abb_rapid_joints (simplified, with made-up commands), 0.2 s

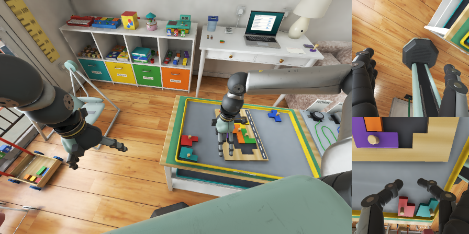R joints 95 59 -116 116 -71 -5 -25, 420 -315 80, -5 -1 -100, -98 17 4, 27, tips 0 -23 145, 23 102 129, 0 21 146, -23 102 129. L joints 125 42 -113 138 -72 18 -86, 373 174 256, 0 0 -100, 0 -100 0, 126, tips 0 76 145, 23 -74 147, 0 -74 147, -23 -74 147. Torso joints 736. Base. Camera 127 -19 694, 60 -15 -79, -25 -97 0
T_ROB_R: MoveAbsJ [95.0,59.4,-115.8,116.4,-71.3,-5.4,-25.0], v10, fine, tool0;
T_ROB_R: g_MoveTo 26.7;
T_ROB_R: Set_thumb [0.0,-23.2,145.1];
T_ROB_R: Set_index [23.0,102.4,128.9];
T_ROB_R: Set_middle [0.0,21.2,146.5];
T_ROB_R: Set_ring [-23.0,102.4,129.4];
T_ROB_L: MoveAbsJ [124.6,41.6,-113.0,137.7,-71.9,17.6,-86.2], v10, fine, tool0;
T_ROB_L: g_MoveTo 126.1;
T_ROB_L: Set_thumb [0.0,75.7,144.9];
T_ROB_L: Set_index [23.0,-74.1,146.5];
T_ROB_L: Set_middle [0.0,-74.1,146.5];
T_ROB_L: Set_ring [-23.0,-74.1,146.5];
Set_torso [736.4];
Set_base [0.0,0.0,0.0];

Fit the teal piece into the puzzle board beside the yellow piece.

T_ROB_R: MoveAbsJ [94.6,51.2,-115.8,120.6,-71.0,-6.4,-31.9], v400, fine, tool0;
T_ROB_R: g_MoveTo 26.9;
T_ROB_R: Set_thumb [0.0,-24.0,145.2];
T_ROB_R: Set_index [23.0,102.5,128.8];
T_ROB_R: Set_middle [0.0,21.1,146.5];
T_ROB_R: Set_ring [-23.0,101.9,129.6];
T_ROB_L: MoveAbsJ [124.6,41.7,-113.0,137.7,-71.9,17.7,-86.3], v10, fine, tool0;
Set_base [0.0,0.1,0.0];
